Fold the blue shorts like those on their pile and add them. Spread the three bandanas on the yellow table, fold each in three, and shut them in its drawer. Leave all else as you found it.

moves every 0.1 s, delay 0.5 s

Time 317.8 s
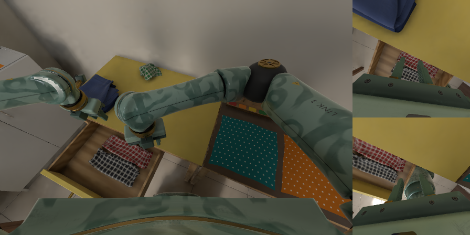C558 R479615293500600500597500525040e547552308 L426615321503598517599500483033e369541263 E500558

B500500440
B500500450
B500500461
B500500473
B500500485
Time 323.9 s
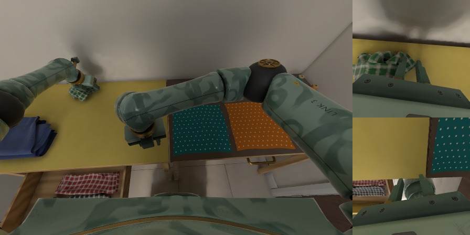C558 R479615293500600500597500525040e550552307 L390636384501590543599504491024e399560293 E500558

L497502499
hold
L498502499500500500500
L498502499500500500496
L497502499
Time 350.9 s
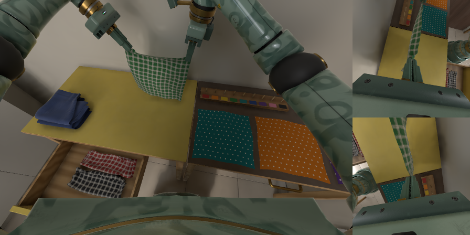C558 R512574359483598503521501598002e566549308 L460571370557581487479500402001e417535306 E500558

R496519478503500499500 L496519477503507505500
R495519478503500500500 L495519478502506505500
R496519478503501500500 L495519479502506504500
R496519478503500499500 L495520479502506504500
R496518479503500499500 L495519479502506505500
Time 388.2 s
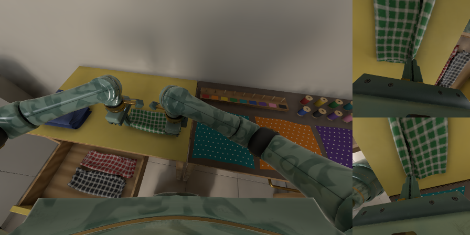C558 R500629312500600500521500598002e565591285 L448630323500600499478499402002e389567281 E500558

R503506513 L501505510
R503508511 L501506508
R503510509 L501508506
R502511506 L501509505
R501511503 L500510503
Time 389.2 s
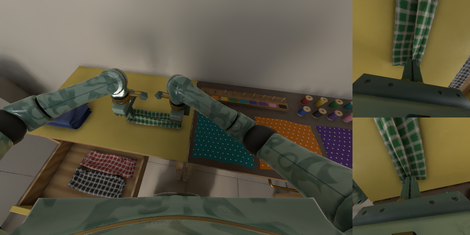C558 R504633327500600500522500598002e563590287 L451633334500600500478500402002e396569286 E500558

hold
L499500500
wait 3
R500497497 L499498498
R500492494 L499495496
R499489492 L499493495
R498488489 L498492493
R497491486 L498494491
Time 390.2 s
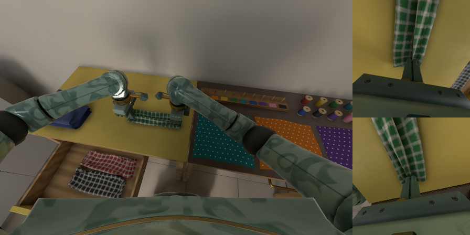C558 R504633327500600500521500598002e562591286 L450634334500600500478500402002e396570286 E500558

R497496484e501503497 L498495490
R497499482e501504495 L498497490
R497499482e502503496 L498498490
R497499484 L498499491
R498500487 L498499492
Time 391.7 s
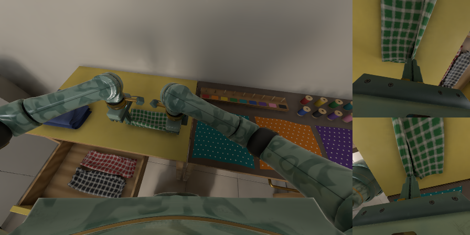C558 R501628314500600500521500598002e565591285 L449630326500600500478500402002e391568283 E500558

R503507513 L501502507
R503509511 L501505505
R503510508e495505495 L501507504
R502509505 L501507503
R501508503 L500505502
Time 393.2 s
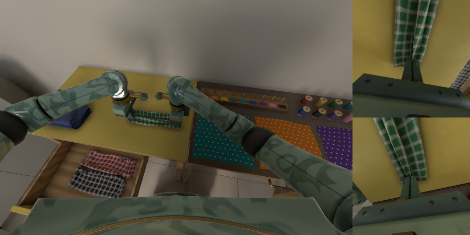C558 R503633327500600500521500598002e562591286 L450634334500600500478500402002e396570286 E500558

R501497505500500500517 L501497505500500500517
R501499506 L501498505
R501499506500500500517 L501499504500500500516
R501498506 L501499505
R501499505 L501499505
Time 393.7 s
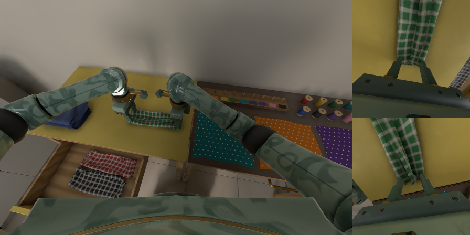C558 R504631328500600500522500598046e562590287 L451632336500600500478500402046e396569287 E500558

R501502503 L501502503
R500505501 L501505501
R500507500 L500506499
R500507499 L500507499
R500507499 L500507499
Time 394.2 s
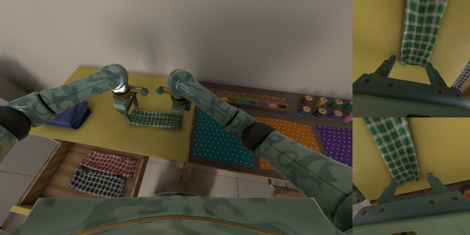C558 R505630331500600500521500598080e561589288 L451631338500600500478500402079e398568289 E500558

R500506500 L500506500
R501504501 L500503502
R501502503 L501501504
R501500504 L502499504
R501499505 L502499504
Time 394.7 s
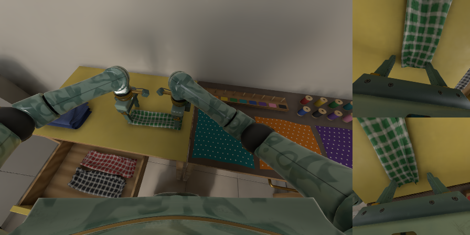C558 R505634332500600500521500598080e561589288 L451634339500600500478500402079e399570289 E500558

R501499505 L501499505
R501499505 L501499505
R501498504 L501498504
R501497503 L501497503
R501496502 L501496502
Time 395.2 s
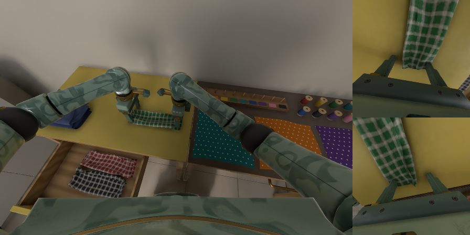C558 R505635333500600500521500598080e560589287 L452635340500600500478500402079e401570289 E500558

R501496502 L501497502
R501497502 L501497502
R501497503 L500497503
R500497503 L500497503
R500497503 L501497503
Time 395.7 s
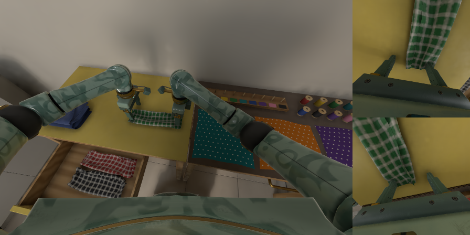C558 R506634336500600500521500598080e560588289 L452635343500600500478500402079e402570290 E500558

R501498503 L501498504
R502498504 L501498504
R501499505 L501498504
R501499505 L501499504
R501500504 L501500504
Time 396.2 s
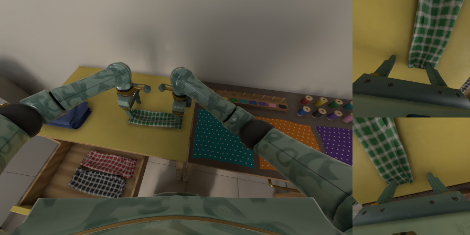C558 R506633337500600500521500598080e560587290 L453633344500600500478500402079e403569291 E500558

R501500505 L501501505
R502501506 L501501506
R502501506 L501501506
R501501506 L502501506
R501501506 L502501506
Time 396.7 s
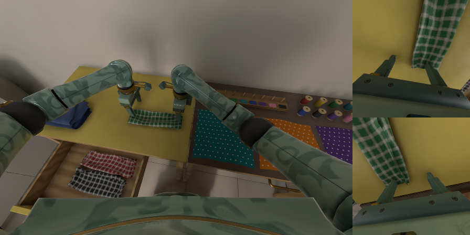C558 R507632340500600500521500598080e559586291 L453633347500600500478500402079e405569293 E500558

R501501506 L501501506
R502500506 L501500506
R501493505 L502493505
R501486504 L501485504
R501482503 L501482503
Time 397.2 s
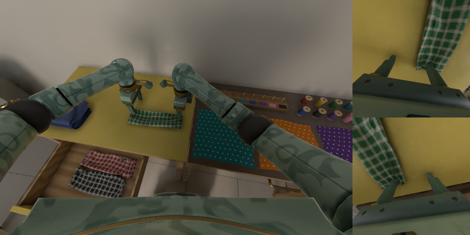C558 R507633343500600500521500598080e558585292 L454634350500600500478500402079e408569294 E500558

R501483502 L501483502
R501489501 L500489502
hold
hold
hold
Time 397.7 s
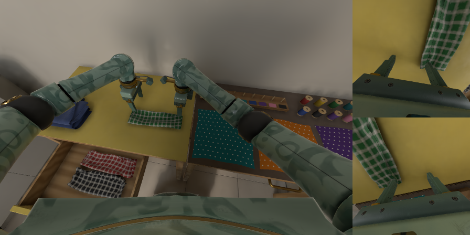C558 R508630346500600500521500598080e557582293 L454630353500600500478500402079e410568296 E500558

R499499499500498500500 L501499498500497500500
R499498498500495500497 L500499497500495500497
R499498497500493500500 L499498497500493500500
R499498497500492500497 L499498497500492500500
R499498496500491500500 L500498497500491500500
R499497496500490500497 L500498496500490500495
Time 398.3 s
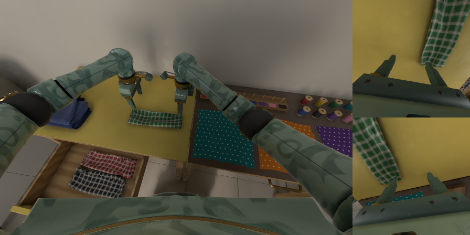C558 R508626347500600500521500598080e558581295 L454627354500600500478500402079e410566297 E500558

R499497495500488500500 L499498496500488500500
R498497495500487500497 L498498496500487500497
R498498494500487500500 L499498495500487500500
R498498494500486500497 L499497494500486500497
R499498494500485500500 L499497494500485500500
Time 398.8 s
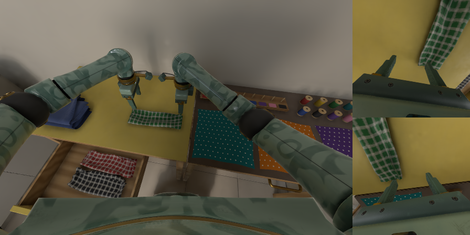C558 R508625345500600500509500600075e558581295 L454626353500600500491500400076e408565296 E500558

R499498494500484500496e500504497 L498498494500484500496
R498498493500483500500 L498499494500484500500
R498499493500483499496 L499499494500483499496
R499499493500483500500 L498499494500483500500
R499499493500483500496 L498499493500483500496
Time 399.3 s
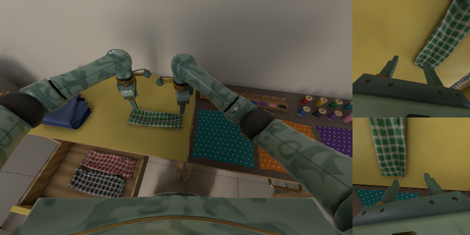C558 R507624343500600500485500599066e559581294 L454625350500600500516500401065e406565296 E500558

R499499492500482500500 L498498493500482500500
R498499492500482500497 L498499493500482500497
R498499493500482500500 L497500493500482500500
R498499493500482500497 L498500492499482500497
R499500492500483500500 L498499492499483499500
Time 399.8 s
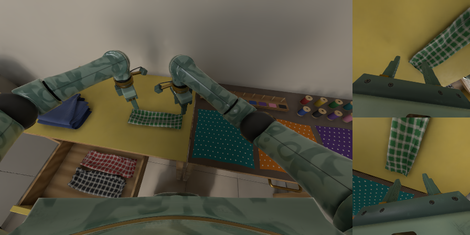C558 R506624340500600500455500589058e559583293 L453625347500600500545500411057e403564294 E500558

R499500492501483500500 L498499493500483499500
R498500492501483501500 L498500492500483499500
R498501492500484502496e502507494 L498500491499484499496
R499502492500485502500e502508494 L497501491499485498500
R499502492501486502500e503507494 L497502492499486498500
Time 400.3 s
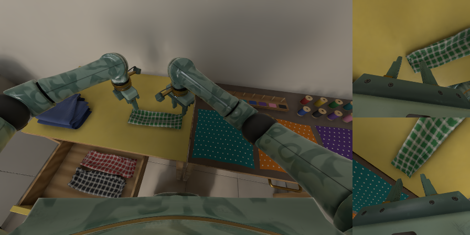C558 R505623336500600500428500569048e561584292 L451625344500600500572500431047e400563293 E500558

R499503492501487501500e503506495 L498502493499487499500
R499503493501487501497 L498502494500487499497
R500504494500488501500 L498503495500488499500
R499504496500489501500 L499503496499489499500
R500504498500491501500 L500503497499491499500
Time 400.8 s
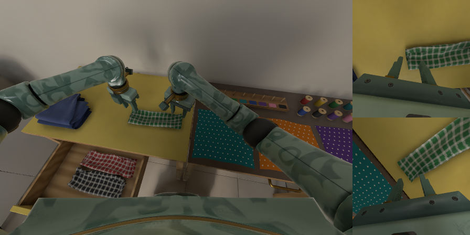C558 R504624332497600501410497544044e562587290 L450625339502600500590498456043e396562290 E500558

R500505499501492501500 L500504498500492499500
R500509499 L499508499
R500512499 L499511500
R500509500 L500508500
L500503500500500500500
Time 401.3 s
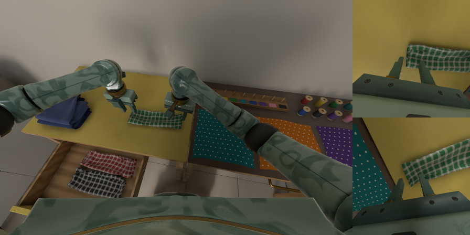C558 R504626329495600501403495522041e563589288 L449626337504600499597496478040e394562288 E500558

hold
R500499499
hold
hold
hold
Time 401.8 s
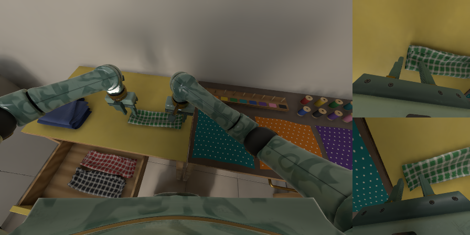C558 R504630328494600501401494515041e563591286 L449630336505600499599495485040e394564287 E500558

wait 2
R501503500500500500497 L502503499500500500497
R502507500500500500496 L503507500500500500496
R502509500 L503509500
R502508500 L503509500
R501507499 L501507499
R500506499 L500506499
R500506499 L500505500
R500505500 L500505500
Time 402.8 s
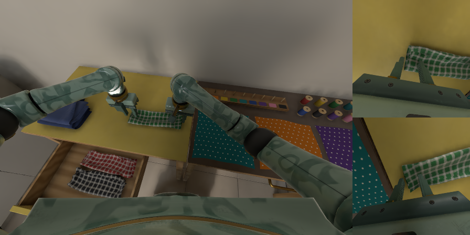C558 R504632328494600501401494515037e564592285 L449632336505600499599495485036e394565288 E500558

R500503500 L500503500
hold
hold
R500503500500500501496 L501503499500500500495
R499503500500500501492 L502503499500500500490
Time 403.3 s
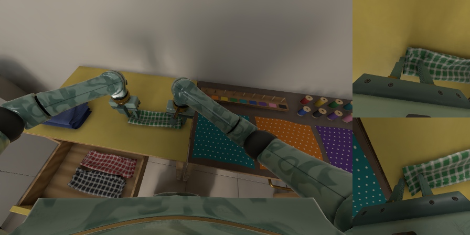C558 R504636328494600501401494515037e564593284 L450636336505600499599495485036e396567287 E500558

R496503500
R495502500500500501494 L502502500499500499497
R494502501 L503502499
R496502501500500501496 L503502499500500500496
R496502501 L503502499500500500500
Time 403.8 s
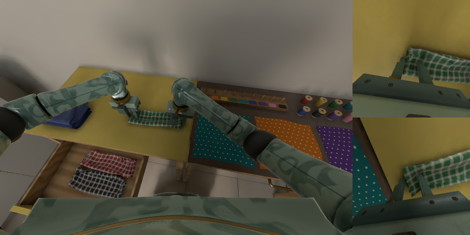C558 R505636329495600501401495515033e563593284 L450637337505600500599495485032e396567288 E500558

R497502500501500501496 L503502500499500500495
R497502500 L503502500
R498502500500500500496 L503502499500500500496
R497502500
R497502500500500500496 L502502499500500500497
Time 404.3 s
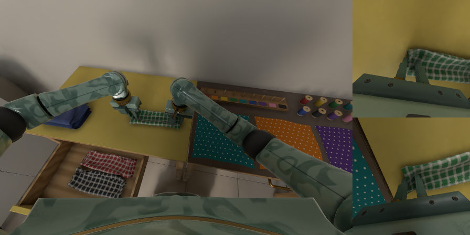C558 R503636329494600501401494515021e562593284 L451637336505600500599495485021e396568288 E500558

R498502500 L503502499
R499502500500500500497 L503502499500500500497
R498502500 L502502499
R498502500500500499504 L502502499
hold
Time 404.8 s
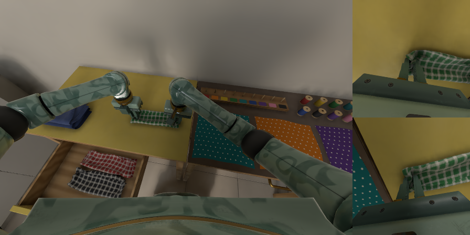C558 R502636329494600501401494515013e561593284 L453636336505600500599495485012e397568288 E500558

R499502500
hold
R500502500500500500495
hold
hold
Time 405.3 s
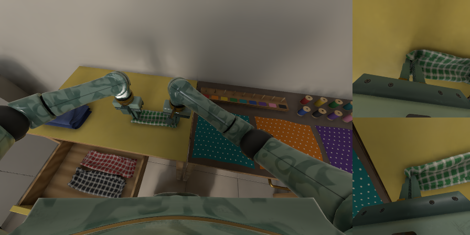C558 R501636329494600501401494515004e560593285 L454636336505600500599495485008e398568289 E500558

hold
hold
hold
hold
hold
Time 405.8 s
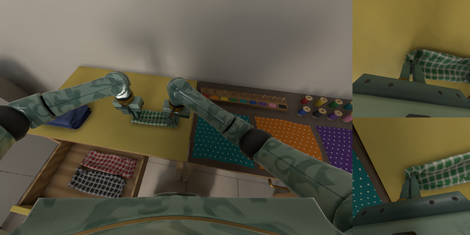C558 R500636329494600501401494515003e560592285 L454636336505600500599495485008e398568289 E500558

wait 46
R500498500e497501498 L501498499
R500494500500500499500 L501494499500500501500
R500489500500500498500 L500489500500500502500
R501485499499500497500 L500485499500500502500
R500484499499500497500 L500483500500500502500
R500484499 L500484500500500502500
R500487500500500498500 L500487500500500502500
R500490500500500498500 L500490499
R500494500
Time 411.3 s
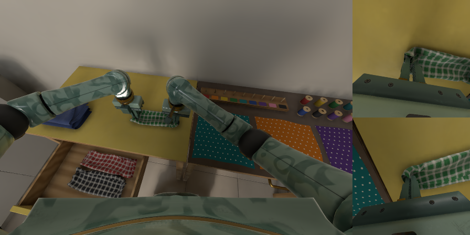C558 R500634329496600501401495515002e559592285 L454634336504600500599496485008e398567289 E500558

L500498500
hold
hold
R500500499
R498500496500501500500 L498500498500501500500
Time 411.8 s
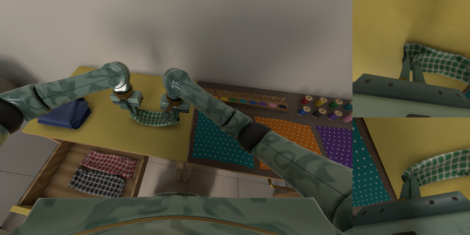C558 R501627329499600500401499515002e558588288 L454627336500600500599500485008e397562291 E500558

R494500491500502500500 L496499495500503500500
R490499485500504500500 L493499491500504500500
R487499480500505500500 L491499489500505500500
R485498477499506500500 L488499487500506500500
R483498474499508500500 L487498485500508500500
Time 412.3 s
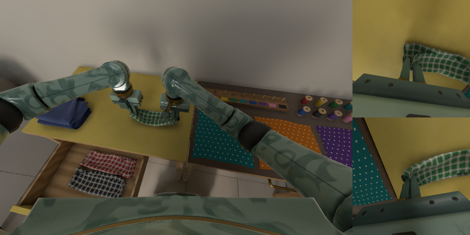C558 R500626329500600500401500515002e558588289 L454627336500600500599500485008e397562291 E500558

R480498471500509500500 L485498484500509501500
R478499468500509500500e493496503 L484498482500509501500
R477498466499509500500 L483499481500509500500
R477498464499510500500 L482499480500510500500
R476498463500511500500 L481498480500511500500
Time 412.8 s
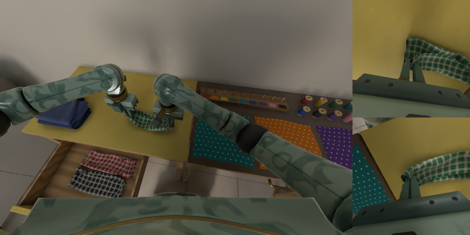C558 R495626321500600500403500523002e557589288 L450626331500600500597499477008e392562287 E500558

R475498463500511500500 L481498480500511500500
R476498464499510500500e479500495 L482498480499510500500
R477498466499510500500 L483499480499510501500
R478498467500510500500 L484498482500509501500
R480498470500509501500 L485498484500508500500
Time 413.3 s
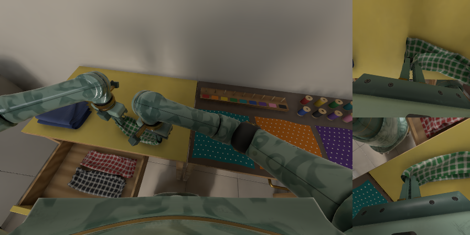C558 R482625302500600500409500541002e552588288 L440625321500600500591500459008e383560279 E500558

R482499472500508501500 L486499485500508500500
R484499475499507500500e482500491 L487499486500507500500
R486499479499506500500 L489498488500506500500
R489499483500505500500 L492499490499505500495
R493499489 L495500494499503500495
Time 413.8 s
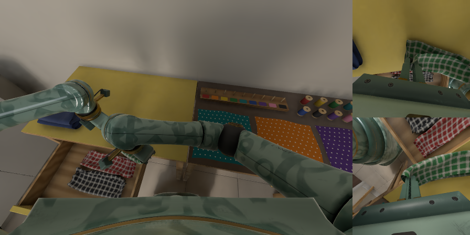C558 R469624284501600501418500557002e540587286 L431624311500600500582500443009e375557268 E500558

R497499495500501501500
L500499499
hold
hold
hold
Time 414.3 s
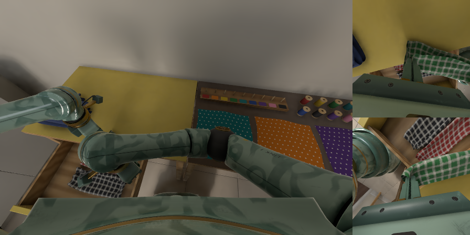C558 R462624272500600500425500566002e532586283 L425624305500600500575500434002e370553260 E500558

hold
B500500503
B500500513
B500500527
B500500542
B500500554
B500500563
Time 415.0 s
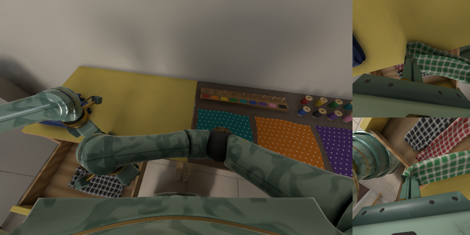C558 R461624272500600500425500566002e531586282 L424624305500600500575499434002e369553260 E500558

B500500569
B500500573
B500500574
B500500572
B500500567
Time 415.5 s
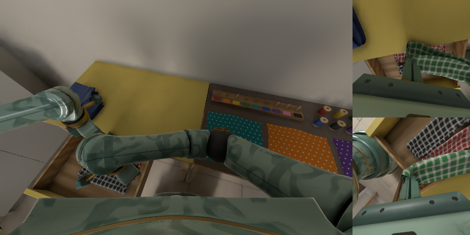C558 R461624272500600500425500566002e531586282 L424624305500600500575499434002e369553260 E500558

B500500558
B500500547
B500500534
B500500520
hold
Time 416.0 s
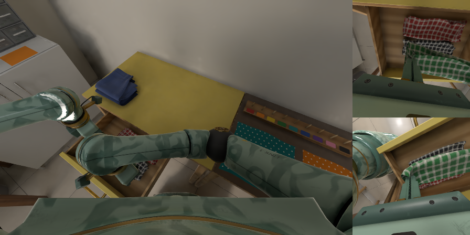C558 R461624272500600500425500567002e531586282 L425624305500600500575499434002e370553260 E500558

hold
hold
hold
hold
R500504500 L500504500
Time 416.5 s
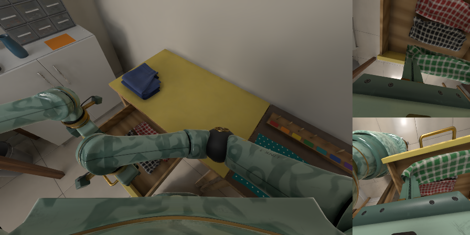C558 R461624272500600500425500567002e531586283 L425624305501600500575499434002e370553260 E500558

R501509499 L501509500
R501514499 L501514500
R501517500 L501517499
R501520500 L500520500
R500523499 L500522500500501500500
R500525499 L501524500
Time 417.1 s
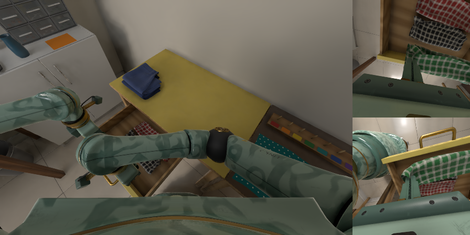C558 R461625272500600500425500567002e531586282 L424625305500600500575499434002e370553260 E500558

R500526499500501500500 L501526499
R500526500 L500526499501500501500
R500526499 L499526500
R500525499 L500525500
R500523499 L500523499
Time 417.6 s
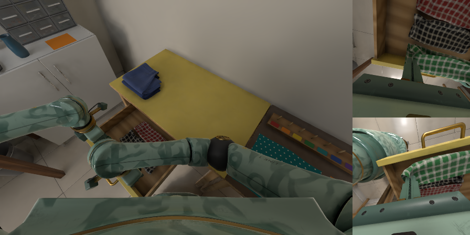C558 R462635272500600500425500566002e533592277 L425635305500600499575499433002e371558261 E500558

R500520499 L500520499
R500518499 L499518499
R500515499e499499501 L499515499
R500511500e499496505 L500511499
R500506500 L500505499
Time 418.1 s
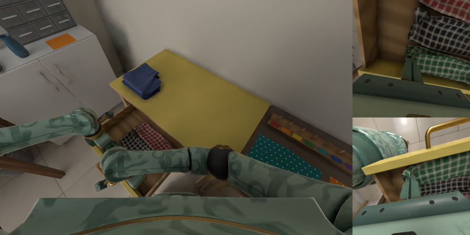C558 R461649271500600500426500567002e534596273 L425649305500600500574500433002e374564262 E500558

L500501500
hold
hold
R500501500 L500501500
R500503500 L500503500
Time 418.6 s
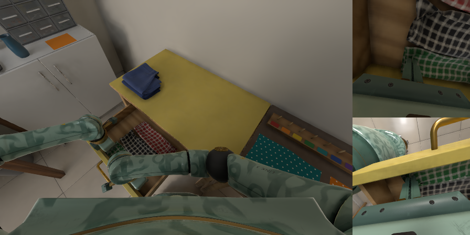C558 R461658271500600500426500567002e533596272 L425658304500600500574500433002e376569262 E500558

R500503500 L500504499
R500503500 L500504499500501500500
R500504499 L500504500
R500504499e499497504 L500504500
hold
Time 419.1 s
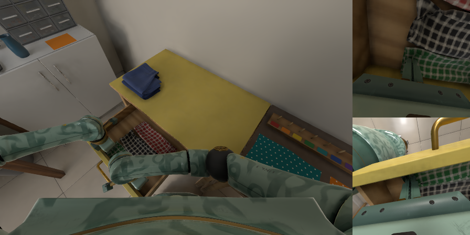C558 R461659271500600500426500567002e533596272 L425659304500600500574500433002e377569262 E500558

hold
hold
R501500499500500500510 L500501500500500500505
R502500499500500500507 L499501501500500500507
R502500498 L498500502
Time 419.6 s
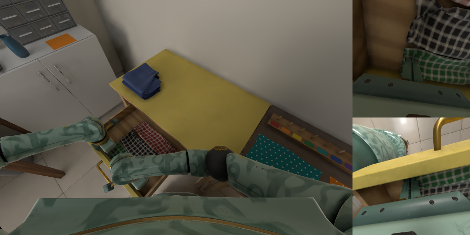C558 R461661271500600500426500567002e533596272 L425661304500600500574500432002e377570262 E500558

R502500498500500500504 L498500502500499500505
R502500498 L498500501
R502500498500500500505 L498500501500500500505
R502500498 L498500502
R502500498500500500505 L498500502500500500504
